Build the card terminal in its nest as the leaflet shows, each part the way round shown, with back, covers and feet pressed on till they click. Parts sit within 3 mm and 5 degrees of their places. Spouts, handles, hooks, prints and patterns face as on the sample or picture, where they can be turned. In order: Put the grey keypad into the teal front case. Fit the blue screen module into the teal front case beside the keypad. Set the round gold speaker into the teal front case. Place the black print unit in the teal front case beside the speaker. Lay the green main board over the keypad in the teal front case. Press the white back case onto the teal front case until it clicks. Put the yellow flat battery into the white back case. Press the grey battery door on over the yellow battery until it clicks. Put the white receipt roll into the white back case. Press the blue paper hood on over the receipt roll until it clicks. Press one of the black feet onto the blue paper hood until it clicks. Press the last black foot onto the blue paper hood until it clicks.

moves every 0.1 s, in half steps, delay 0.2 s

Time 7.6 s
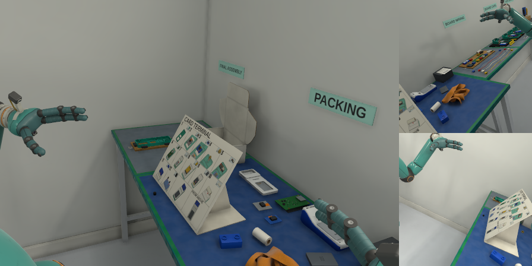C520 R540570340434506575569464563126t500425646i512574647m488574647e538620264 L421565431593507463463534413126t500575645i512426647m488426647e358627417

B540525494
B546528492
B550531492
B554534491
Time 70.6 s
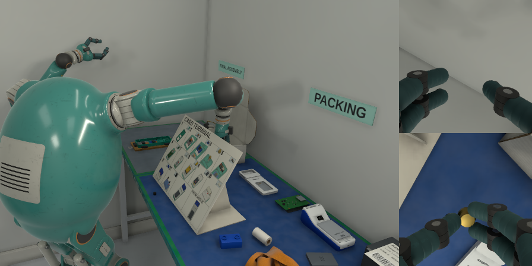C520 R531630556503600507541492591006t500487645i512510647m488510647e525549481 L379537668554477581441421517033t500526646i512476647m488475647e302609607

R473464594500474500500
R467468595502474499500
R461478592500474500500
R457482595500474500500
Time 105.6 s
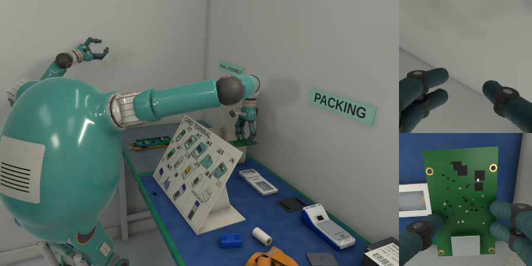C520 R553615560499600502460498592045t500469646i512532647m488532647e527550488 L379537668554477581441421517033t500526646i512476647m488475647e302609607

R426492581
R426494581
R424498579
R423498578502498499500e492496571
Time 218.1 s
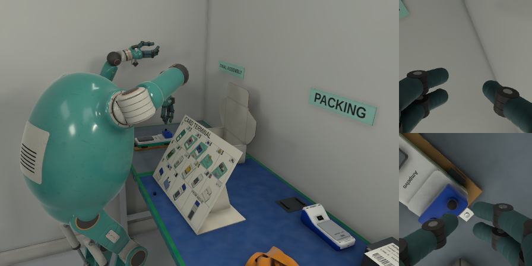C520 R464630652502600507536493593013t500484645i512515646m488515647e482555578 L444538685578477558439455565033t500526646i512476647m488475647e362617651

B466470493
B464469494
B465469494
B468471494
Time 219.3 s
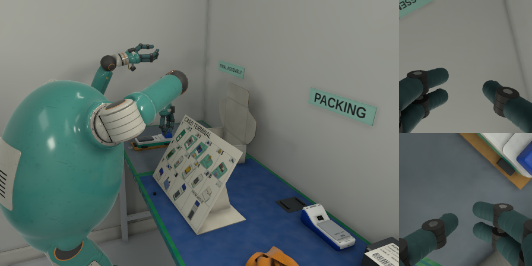C520 R467630613502600507539493592013t500484645i512515646m488515647e483555537 L449538646580477555441454567033t500526646i512476647m488475647e365617614

hold
hold
R513504489501498508500 L501492491498506503500t500496500i500504500m500504500
R528506478505498516500 L503484475494514508500t500494500i500505500m500505500
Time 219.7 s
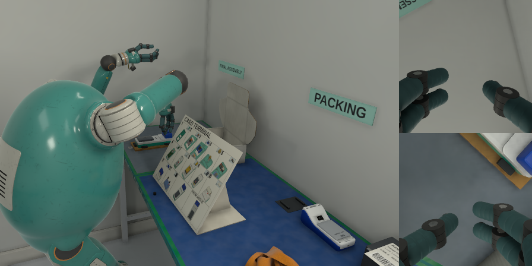C520 R467630612503600507539493592013t500484645i512515646m488515647e483555538 L448537646580477555441454567033t500526646i512476647m488475647e365617615

R553500472513498519500 L506488458493520512500i500505500m500505500
R572490469520498520500 L507500446494526515500t500496499i500503499m500503499
R591478467527502514500e599482419 L506510438493530517500t500487495i500510497m500510497
R600468469527508507500 L507514433491530519500t500496498i500503499m500503499
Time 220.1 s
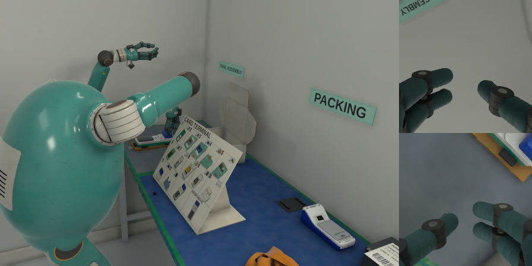C520 R475630608492599513539491592013t500484645i512515646m488515647e494555532 L449536639587485546453454575023t500520646i512480647m488480647e364612617

R602462468526510502500 L508518431493532520500t500491497i500507498m500507498
R601462467525512496500 L510522435495532521500t500506503i500497502m500497502
R599464466523512492500e546474417 L509526437497532520500
R599462463520514490500e536470420 L509526437497532520500
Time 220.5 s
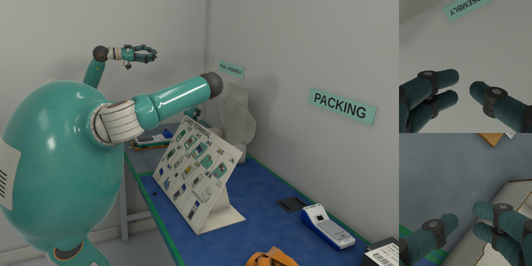C520 R496623602489594534544475586013t500484645i512515646m488515647e513551513 L451539624597500525477453585008t500512643i512487645m488486645e360606620

R594458460519514487500e531472421 L509526437497532520500
R593462454518514486500e526478420 L510528435499532522500t500501500
R591454453519516484500e518472421 L510526435502532521500
R588458448516516482500e513474425 L510530438502532521500
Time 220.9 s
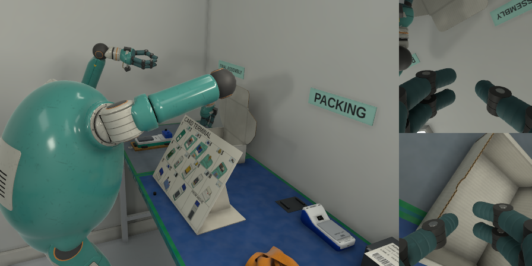C520 R517614594501587549550458576013t500484645i512515646m488515647e522546495 L453546610599515502505453588019t500518646i512483647m488483647e360603622

R583458444514516481500e509476427 L509532440502532521500
R581452443514516481500 L510530438503532520500
R576450439514516478500 L510530438506532519500
R573450437512516477500 L510532438507532520500
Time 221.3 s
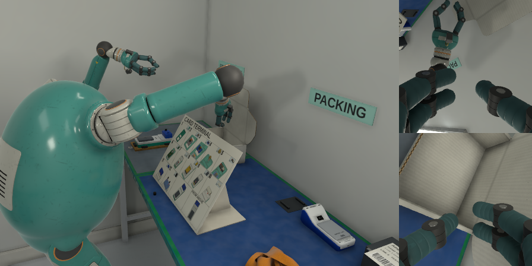C520 R537604582518579558551442563013t500484645i512515646m488515647e525540478 L455552596593530480533455583019t500519646i512483647m488483647e363599623

R568446434510516475500 L510532438507532520500
R565444431510516475500e493492428 L510534438509532519500
R561442430509516474500e490494429 L510534438510532517500
R554440430509516474500e488496432 L510534438511532518500
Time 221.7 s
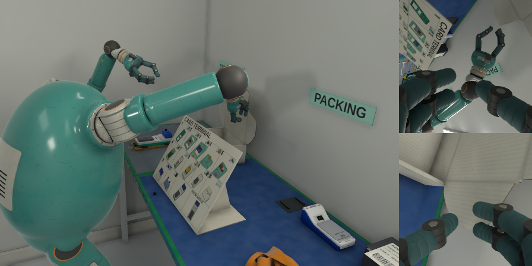C520 R553593568539569561547428552013t500484645i512515646m488515647e525538462 L457560582580545461558457570019t500519646i512483647m488483647e370596624

R548442431506516475500 L510536438513532517500
R539440437506514475500 L510536438514532515500
R528452448504512478500 L512540439514532515500
R518462461505510484500 L511536441514530515500
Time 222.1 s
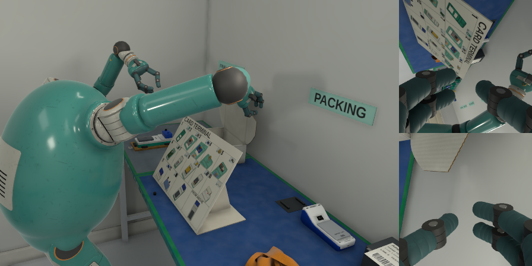C520 R564579553558556560537417542013t500484645i512515646m488515647e523537446 L459568568563558448577460549019t500519646i512483647m488483647e380593623

R511480478501506491500 L511538441515530513500e565492483
L511540441518532513500
R500500500 L511540441519532511500
L511540441519530509500
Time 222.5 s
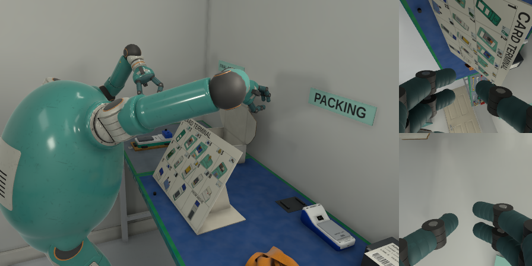C520 R568573546566549557531413538013t500484645i512515646m488515647e521538439 L461577555543570443590465525019t500519646i512483647m488483647e393591621

L510544443519530509500
L510544443519532509500
L509546444518532506500
L509548444519532504500
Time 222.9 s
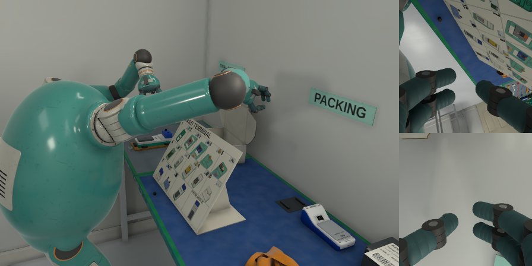C520 R568572546566549557531413538013t500484645i512515646m488515647e521538439 L463586543524580446596471499019t500519646i512483647m488483647e406588615

L508550449519530504500
L508552449520530503500
L508556451522532501500
L507558456522532501500e538480466
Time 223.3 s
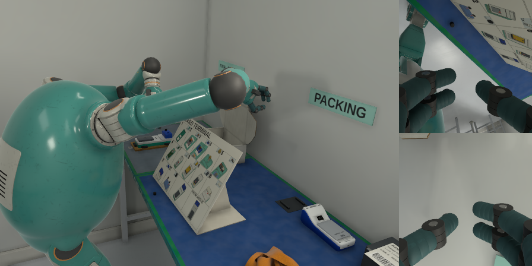C520 R568573546566549557531413538013t500484645i512515646m488515647e521538439 L464597531509588454593477473019t500519646i512483647m488483647e418587607

L505560459520530500500e532480469
L504564464520530497500
L504568468520530497500
L504566471521532495500
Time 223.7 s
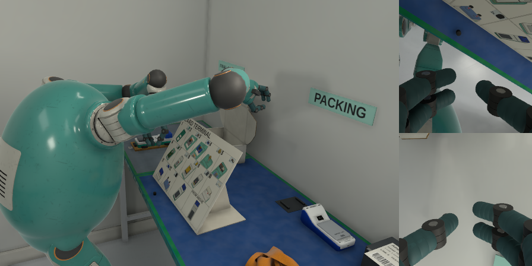C520 R568573546566549557531413538013t500484645i512515646m488515647e521538439 L465610522499595468584483448019t500519646i512483647m488483647e427584599

L503568475520532493500
L503570480519532491500
L502570484519530491500
L499570487519530491500
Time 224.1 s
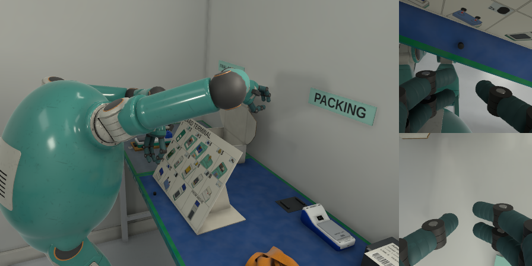C520 R568573546566549557531413538013t500484645i512515646m488515647e521538439 L466625517497599483568490428019t500519646i512483647m488483647e433586591

L499568492517530490500
L499562494514526491500
L498552496511522491500
L500538497508516493500
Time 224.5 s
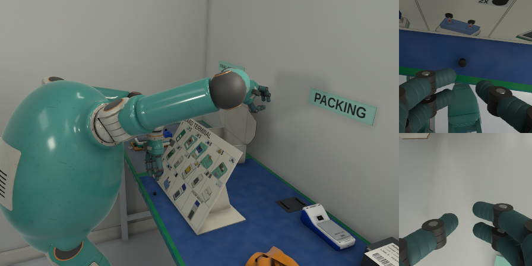C520 R568573546566549557531413538013t500484645i512515646m488515647e521538439 L466640515501600497550497413019t500519646i512483647m488483647e436588585

L498520499504510495500
L500506500
L500500500500500500500
hold
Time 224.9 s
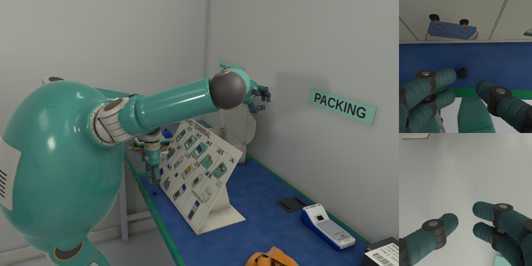C520 R568573546566549557531413538013t500484645i512515646m488515647e521538439 L466647514505600502540500409019t500519646i512483647m488483647e436590583

L500502500
L500516500
L499530502
L499534502
L500530500
